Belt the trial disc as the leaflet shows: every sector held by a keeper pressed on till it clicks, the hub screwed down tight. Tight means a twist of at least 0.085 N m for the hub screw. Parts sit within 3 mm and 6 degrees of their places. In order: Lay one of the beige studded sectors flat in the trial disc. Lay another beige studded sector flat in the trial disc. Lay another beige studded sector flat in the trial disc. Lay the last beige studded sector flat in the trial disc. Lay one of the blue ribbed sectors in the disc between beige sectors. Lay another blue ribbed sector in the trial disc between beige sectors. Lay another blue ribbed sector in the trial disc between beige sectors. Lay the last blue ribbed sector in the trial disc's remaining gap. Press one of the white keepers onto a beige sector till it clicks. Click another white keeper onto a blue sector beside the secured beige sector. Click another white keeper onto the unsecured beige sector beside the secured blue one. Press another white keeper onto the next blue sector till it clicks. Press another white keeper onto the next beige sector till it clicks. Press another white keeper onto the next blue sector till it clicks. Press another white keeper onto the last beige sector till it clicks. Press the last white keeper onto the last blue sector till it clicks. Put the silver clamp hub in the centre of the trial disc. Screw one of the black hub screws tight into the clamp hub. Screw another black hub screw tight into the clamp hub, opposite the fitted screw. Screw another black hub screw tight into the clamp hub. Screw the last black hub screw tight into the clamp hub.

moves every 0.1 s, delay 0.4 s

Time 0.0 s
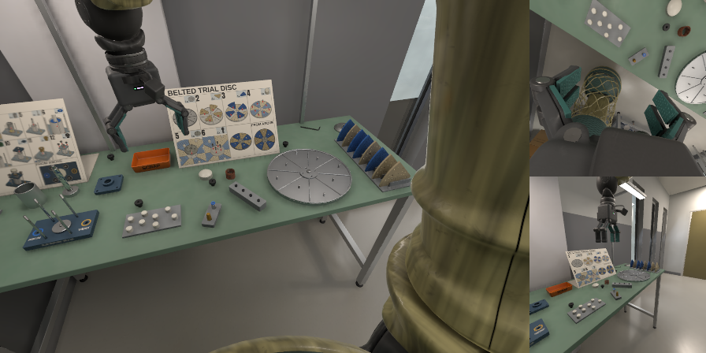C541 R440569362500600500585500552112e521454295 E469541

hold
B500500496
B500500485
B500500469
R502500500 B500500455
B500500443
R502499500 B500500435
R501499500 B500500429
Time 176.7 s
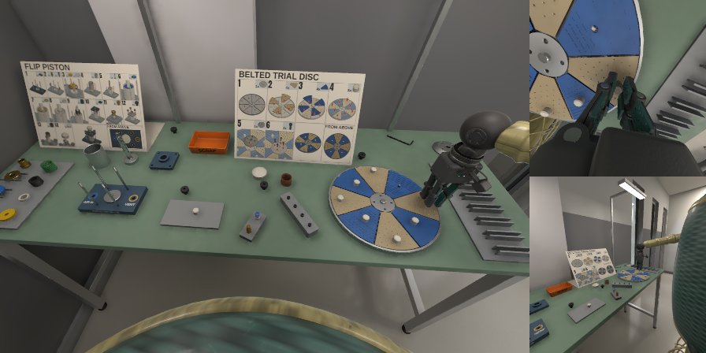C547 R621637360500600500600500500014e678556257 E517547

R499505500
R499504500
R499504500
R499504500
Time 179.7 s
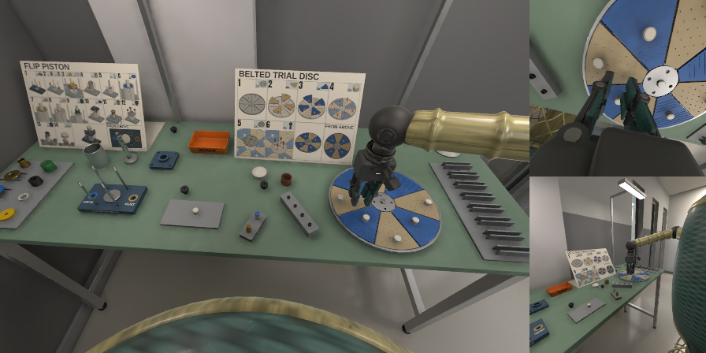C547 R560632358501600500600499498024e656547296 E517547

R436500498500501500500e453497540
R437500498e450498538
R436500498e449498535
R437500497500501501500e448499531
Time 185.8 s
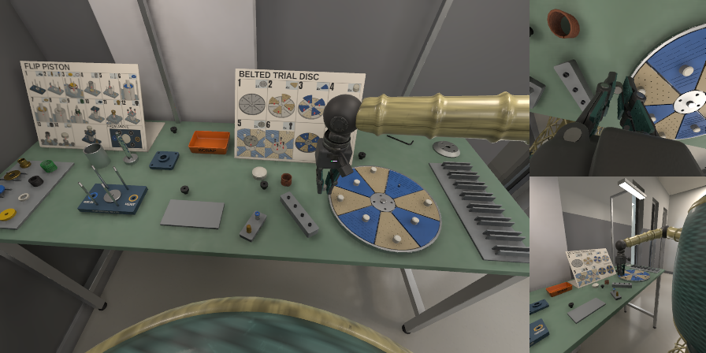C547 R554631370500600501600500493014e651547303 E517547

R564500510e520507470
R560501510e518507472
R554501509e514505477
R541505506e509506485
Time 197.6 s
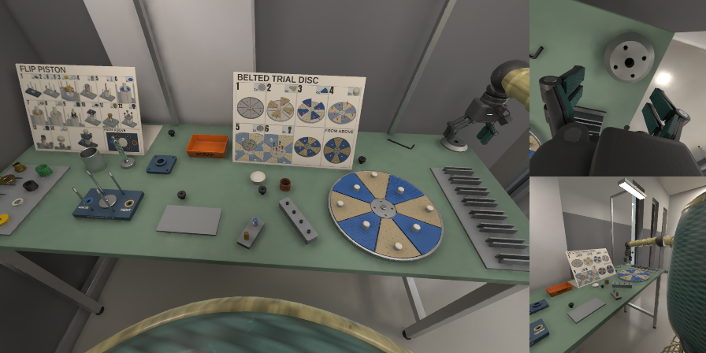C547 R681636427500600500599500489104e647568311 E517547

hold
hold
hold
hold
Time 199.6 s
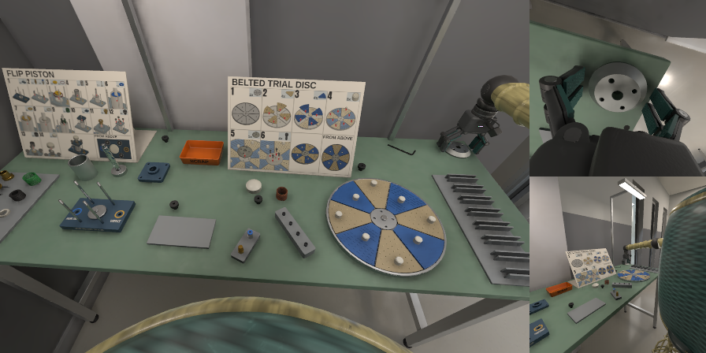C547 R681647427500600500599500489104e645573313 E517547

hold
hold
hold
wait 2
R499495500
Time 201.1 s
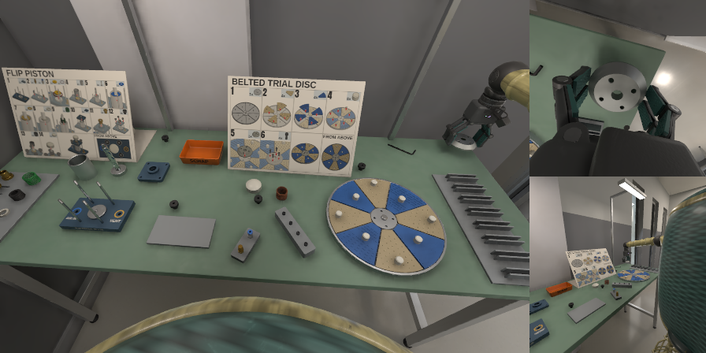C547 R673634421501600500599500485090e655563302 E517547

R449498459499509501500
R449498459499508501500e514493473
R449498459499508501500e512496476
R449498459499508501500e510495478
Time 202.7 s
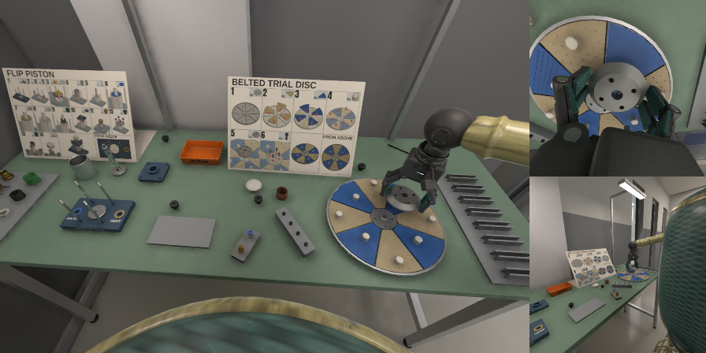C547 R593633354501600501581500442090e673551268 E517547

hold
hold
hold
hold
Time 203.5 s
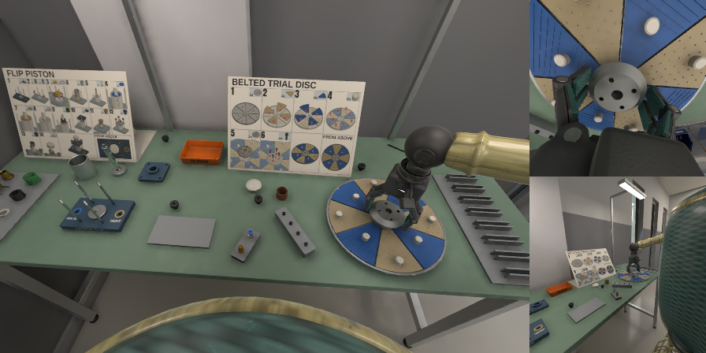C547 R585637347501600500578500438090e672552271 E517547

R499504500
R500504500
R500504500
R499504500
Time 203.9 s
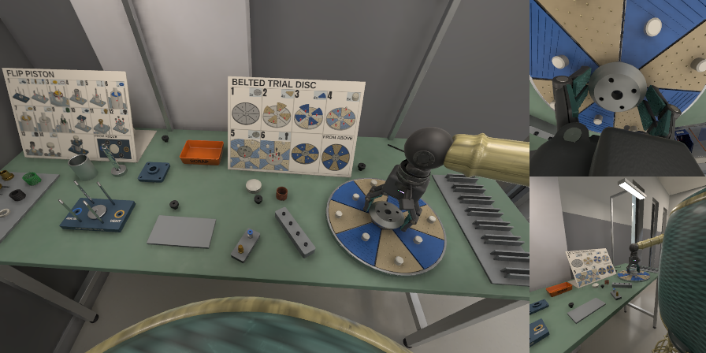C547 R584639347499600500578501438090e673553271 E517547

R499504500
R500504500
hold
hold
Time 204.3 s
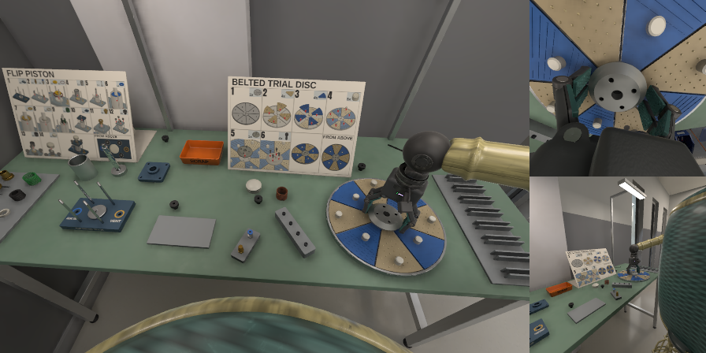C547 R585641348499600500578501438090e672553271 E517547

R499500500500500500514
R499501500500500500509
hold
hold
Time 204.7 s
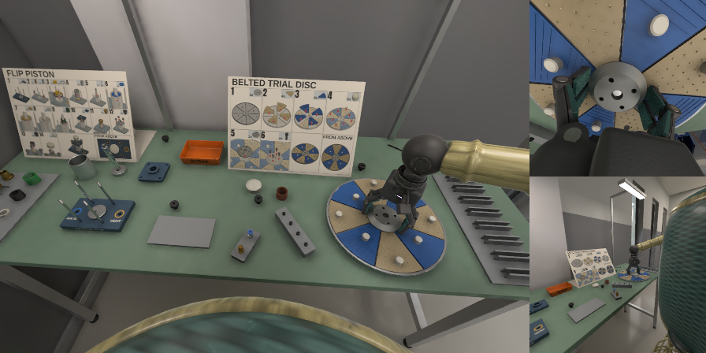C547 R585642348499600500578501438090e673554271 E517547

hold
R500495500
R500489500
R499485500e501498497
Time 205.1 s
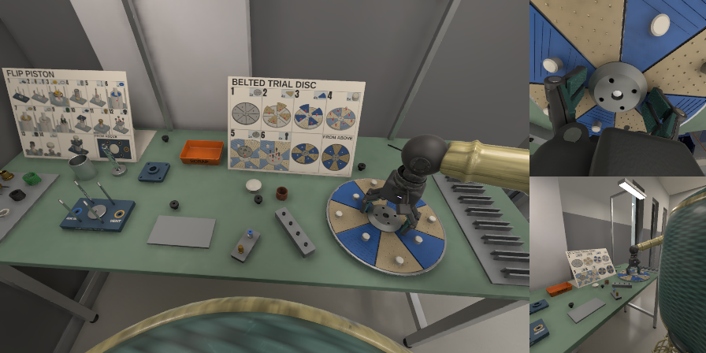C547 R584643348499600500578501438099e673554271 E517547

R499485500e501497497
R500490500
hold
hold
hold
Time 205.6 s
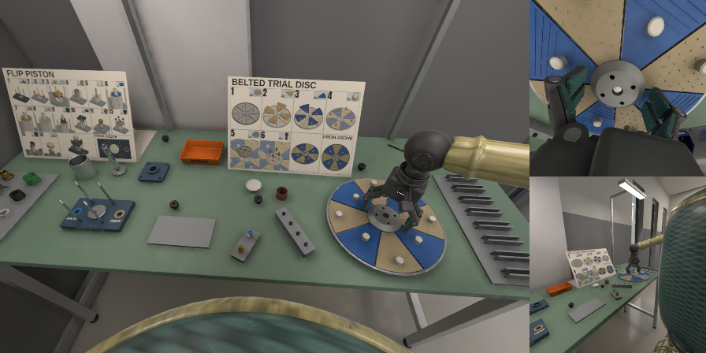C547 R584638348499600500578501438099e673553270 E517547

hold
hold
R500500500
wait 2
R499499499500500500460
R498492499500499500460
R496486499500496500460
R487488496501487500460
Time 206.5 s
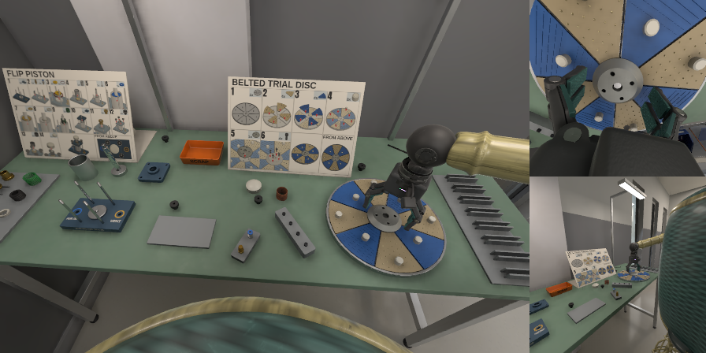C547 R585637348499600500578501438099e673552270 E517547

R476494492501476500460e496499510
R468497490501468501500
R463498489502463501500
R461498487502461501500e489497521
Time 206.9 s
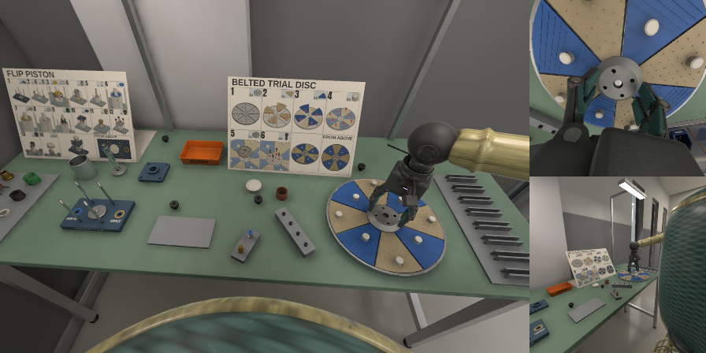C547 R583633347499600500581501442053e672550270 E517547

R460498487502461501500e489499522
R461498488502461501500e486498524
R461498488502461501500e485498525
R461497487501461501500e484499526
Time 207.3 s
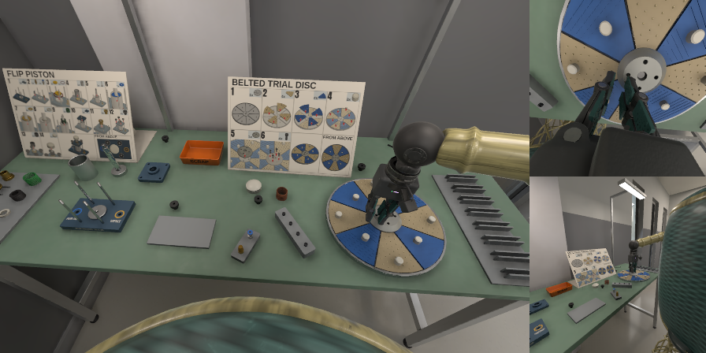C547 R569632343498600502599503487019e668549278 E517547

R461497487501461501500e482499527
R461498487502460502500e480500527
R460498487502460502500e479499528
R461498487502461501500e477499529
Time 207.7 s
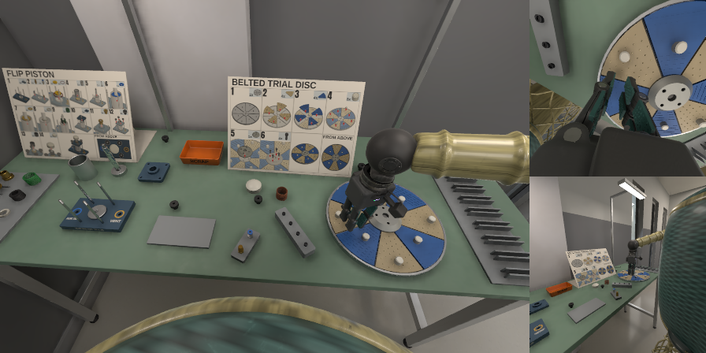C547 R553631337496600503590502544019e661547289 E517547

R462498488501462501500e476500529
R467499489501466501500e478501525
R473501491501473501500e481502521
R483506494501483501500
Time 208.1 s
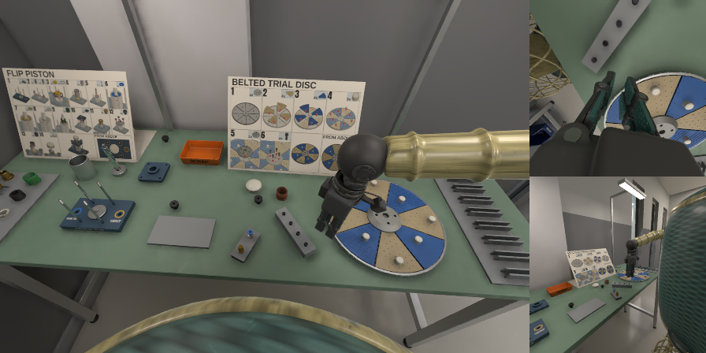C547 R536630331493600502550501587019e652547302 E517547

R492511498500492501500
R498509499
hold
hold
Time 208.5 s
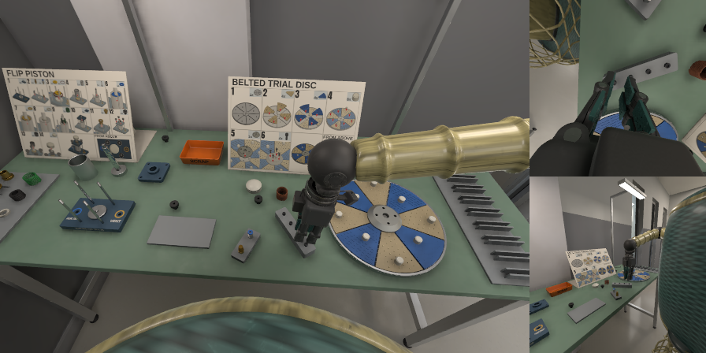C547 R523630327492600501506500600019e643547311 E517547

R500505499
R500511499
R500513499e500510503
R500511499e501510502
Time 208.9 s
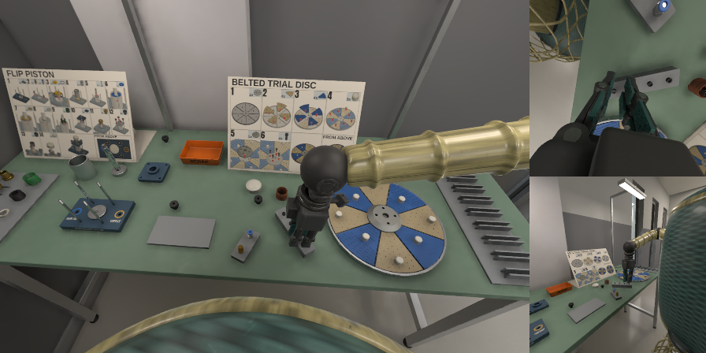C547 R522633326491600500502500600019e643549312 E517547

R500507499
hold
hold
hold
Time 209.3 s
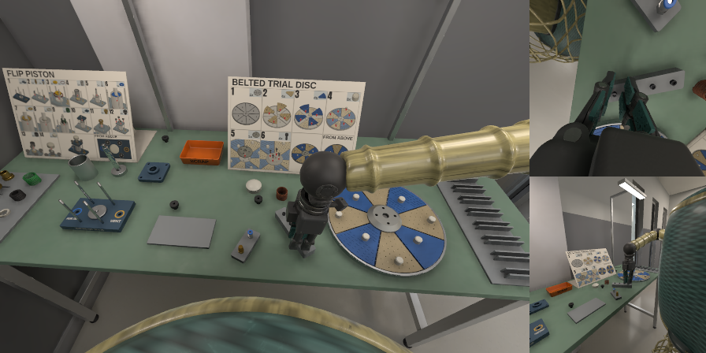C547 R522637326491600500502500600019e643552313 E517547

R499499500501500500481
hold
R500500500
hold
R500496500
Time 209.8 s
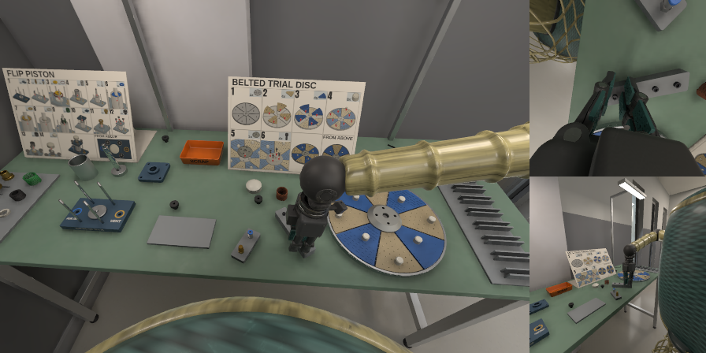C547 R522638326491600501502500600018e643552313 E517547

R500488500
R500480500500499500500
R501476500499498500500e502489494
R505477502499494500500e507492491
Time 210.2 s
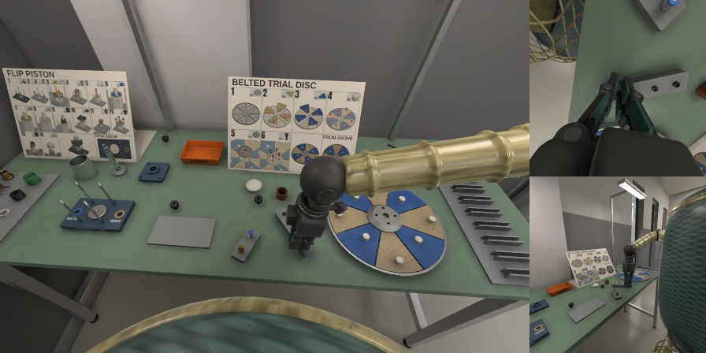C547 R522638326491600501502499600007e643552313 E517547

R512483505500489500500e511495487
R522490508500480500500e518501481
R531495511500471500500e524508476
R537498514500466500500e527512473
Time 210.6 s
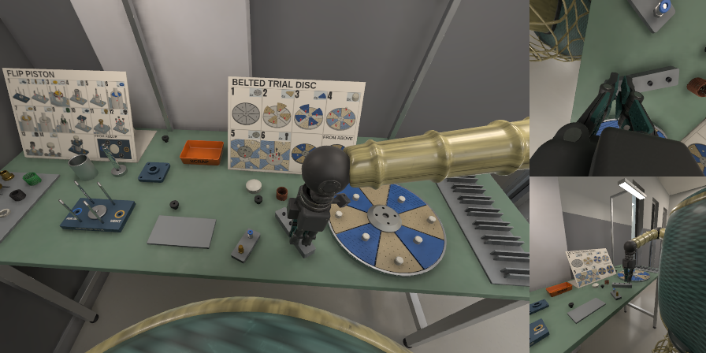C547 R522630326491600500500500600007e645547310 E517547

R539499514500463500500e523512474
R540500515500461499500e522511475
R542499515500461499500e520509475
R542499515500461499500e518507476
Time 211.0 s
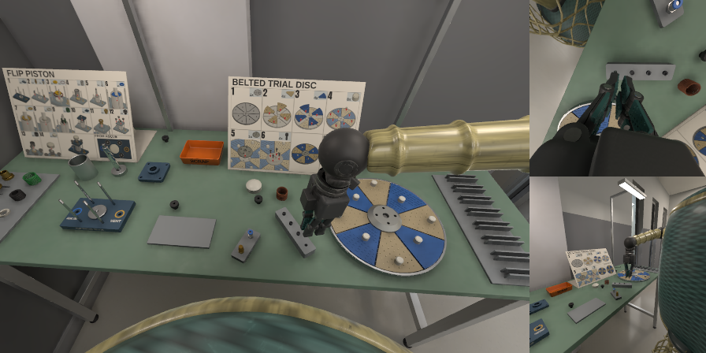C547 R535626331491600497460499592007e654550300 E517547

R542499515500460500500e516507477
R542500516500459500500e514507479
R543500516501459499500e513505479
R542500515501460499500e511505481
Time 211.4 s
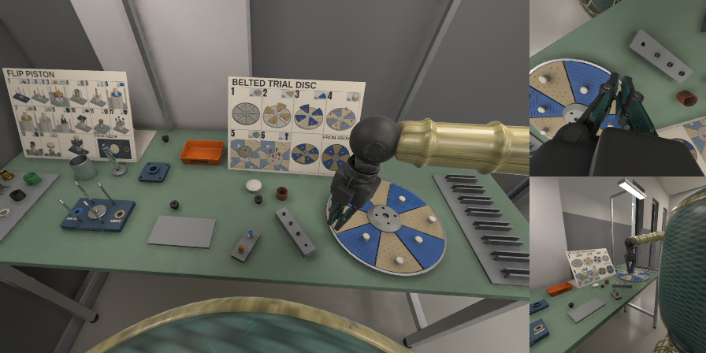C547 R553625337494600493417499555007e663554289 E517547

R542499515500460499500e512507481
R539499515500463499500
R534500513501468500500
R524503509501476500500
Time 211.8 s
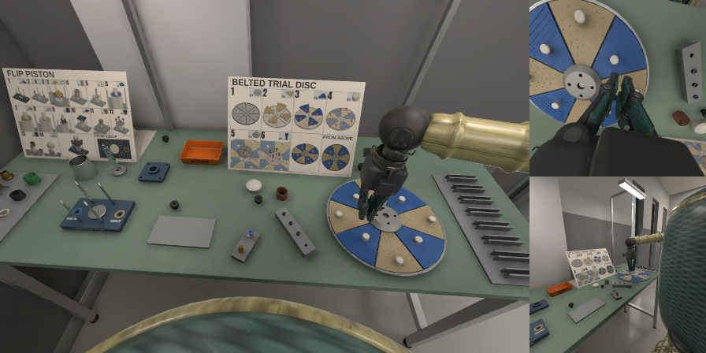C547 R569625343499600492400499506007e669557279 E517547

R513509505500486499500
R504511503500494499500e500506501
R500507502e500505501
Re501502499
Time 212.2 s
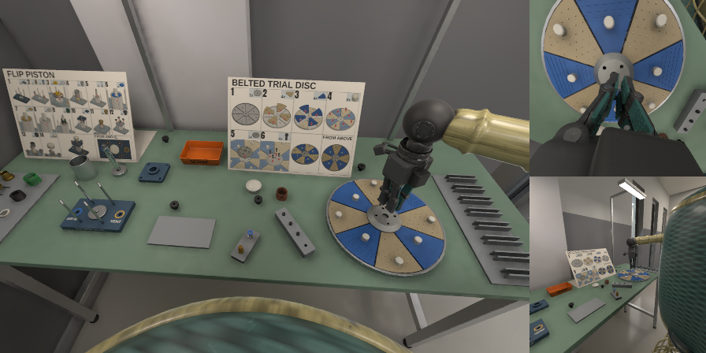C547 R586626349503600492411499453007e673559273 E517547

hold
hold
R499501500
R500503499
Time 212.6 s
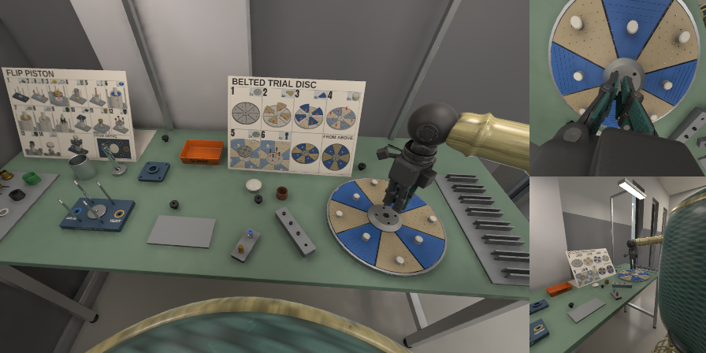C547 R587628350504600492414500449007e673560273 E517547

R500505499
R499505500501500500500
R499505500
R499506500
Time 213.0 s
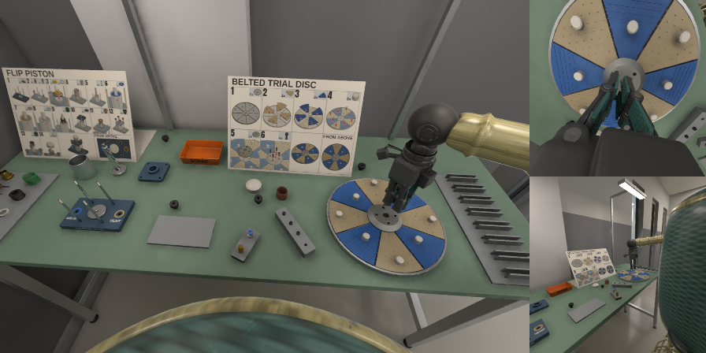C547 R587629350504600493414500449007e673560273 E517547

R500506500
R500506500
R500505500
R499505499
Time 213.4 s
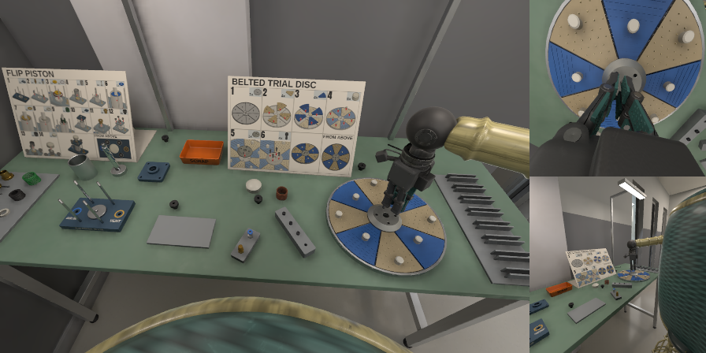C547 R587631350504600493414500449007e673561273 E517547

R499505500e500504501
R499505500e500505501
R500500500
hold
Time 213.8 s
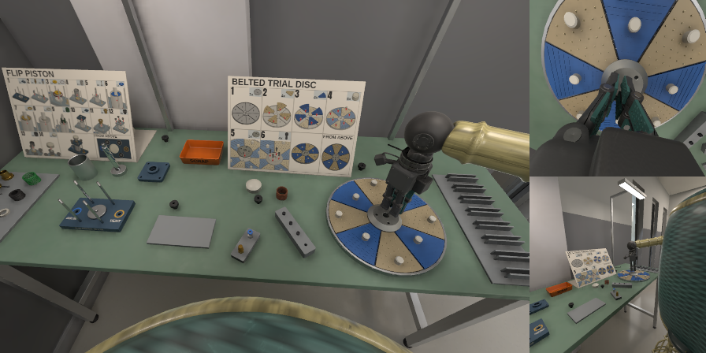C547 R587633350504600493414500449007e673562273 E517547

hold
hold
hold
hold
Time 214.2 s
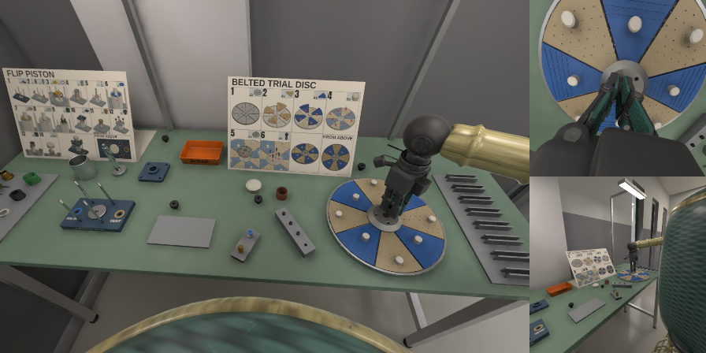C547 R587634350504600493414500449008e673563273 E517547

hold
R499500500500502499500
R499500500500505499500
R497500500500516500500
R495500499500528500500
R493500499500540500500e500499500
R492500500500548500500e500502500
